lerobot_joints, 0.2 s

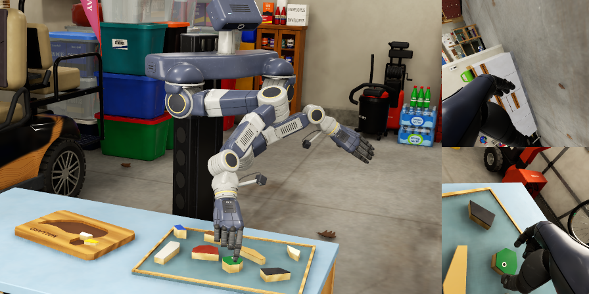R joints -25 92 115 94 -55 -40 -60, 533 -368 59, -1 0 -100, 86 -50 -1, 35, tips 15 13 124, 15 81 125, 6 43 74, -10 40 66, -21 39 59. L joints -70 48 100 139 -48 -60 -92, 308 410 165, -18 84 -50, -96 -3 29, 96, tips 15 12 123, 21 -106 124, 4 -106 125, -13 -107 122, -28 -104 102. Torso joints 507. Base. Camera 1587 -1288 706, -75 61 -25, 63 78 3
{"right_j1.pos": -25.5, "right_j2.pos": 91.9, "right_j3.pos": 115.3, "right_j4.pos": 94.0, "right_j5.pos": -55.1, "right_j6.pos": -39.6, "right_j7.pos": -60.4, "right_grip.pos": 36, "right_thumb_x.pos": 14.7, "right_thumb_y.pos": 12.5, "right_thumb_z.pos": 124.2, "right_index_x.pos": 14.9, "right_index_y.pos": 80.7, "right_index_z.pos": 125.0, "right_middle_x.pos": 6.5, "right_middle_y.pos": 43.3, "right_middle_z.pos": 73.7, "right_ring_x.pos": -10.1, "right_ring_y.pos": 40.3, "right_ring_z.pos": 65.8, "right_little_x.pos": -21.0, "right_little_y.pos": 39.4, "right_little_z.pos": 59.3, "left_j1.pos": -70.2, "left_j2.pos": 48.5, "left_j3.pos": 100.4, "left_j4.pos": 139.1, "left_j5.pos": -47.8, "left_j6.pos": -60.0, "left_j7.pos": -91.8, "left_grip.pos": 100, "left_thumb_x.pos": 15.1, "left_thumb_y.pos": 12.0, "left_thumb_z.pos": 123.1, "left_index_x.pos": 21.1, "left_index_y.pos": -105.7, "left_index_z.pos": 124.2, "left_middle_x.pos": 4.0, "left_middle_y.pos": -106.2, "left_middle_z.pos": 125.3, "left_ring_x.pos": -12.5, "left_ring_y.pos": -106.9, "left_ring_z.pos": 121.5, "left_little_x.pos": -28.1, "left_little_y.pos": -104.4, "left_little_z.pos": 102.2, "t1.pos": 507.1, "forward.pos": 0.0, "left.pos": 0.0, "turn_left.pos": 0.0}

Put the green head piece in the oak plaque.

{"right_j1.pos": -25.6, "right_j2.pos": 91.7, "right_j3.pos": 115.5, "right_j4.pos": 93.6, "right_j5.pos": -55.0, "right_j6.pos": -39.2, "right_j7.pos": -60.0, "right_grip.pos": 36, "right_thumb_x.pos": 14.9, "right_thumb_y.pos": 12.6, "right_thumb_z.pos": 124.2, "right_index_x.pos": 15.0, "right_index_y.pos": 80.0, "right_index_z.pos": 125.0, "right_middle_x.pos": 6.5, "right_middle_y.pos": 44.2, "right_middle_z.pos": 73.0, "right_ring_x.pos": -10.2, "right_ring_y.pos": 40.2, "right_ring_z.pos": 65.4, "right_little_x.pos": -20.6, "right_little_y.pos": 39.5, "right_little_z.pos": 59.4, "left_j1.pos": -70.2, "left_j2.pos": 48.5, "left_j3.pos": 100.4, "left_j4.pos": 139.1, "left_j5.pos": -47.7, "left_j6.pos": -59.9, "left_j7.pos": -91.8, "left_grip.pos": 100, "left_thumb_x.pos": 15.0, "left_thumb_y.pos": 12.0, "left_thumb_z.pos": 123.1, "left_index_x.pos": 21.1, "left_index_y.pos": -105.6, "left_index_z.pos": 124.2, "left_middle_x.pos": 4.0, "left_middle_y.pos": -106.2, "left_middle_z.pos": 125.3, "left_ring_x.pos": -12.6, "left_ring_y.pos": -106.9, "left_ring_z.pos": 121.5, "left_little_x.pos": -28.1, "left_little_y.pos": -104.4, "left_little_z.pos": 102.2, "t1.pos": 507.1, "forward.pos": 0.0, "left.pos": 0.0, "turn_left.pos": 0.0}
